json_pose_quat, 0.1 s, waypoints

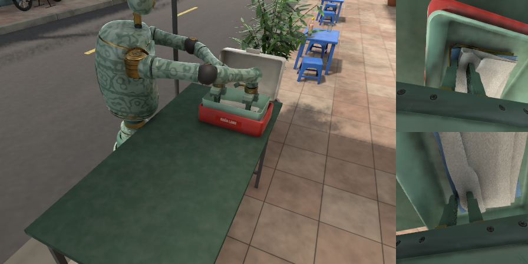R 630 -217 102, 1 1 -100, 54 84 2, 18. L 480 -125 99, 0 1 -100, 54 84 1, 18. Base. Camera 182 -1401 854, 12 80 -59, 99 -14 2
{"right": {"position": [0.630, -0.217, 0.102], "rotation": [0.001, 0.283, 0.959, 0.008], "gripper": 0.018}, "left": {"position": [0.480, -0.125, 0.099], "rotation": [0.001, 0.282, 0.959, 0.004], "gripper": 0.018}, "base": [0.000, 0.000, 0.000]}

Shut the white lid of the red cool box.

{"right": {"position": [0.631, -0.215, 0.120], "rotation": [0.000, 0.284, 0.959, 0.009]}, "left": {"position": [0.481, -0.123, 0.118], "rotation": [0.002, 0.281, 0.960, 0.005]}}
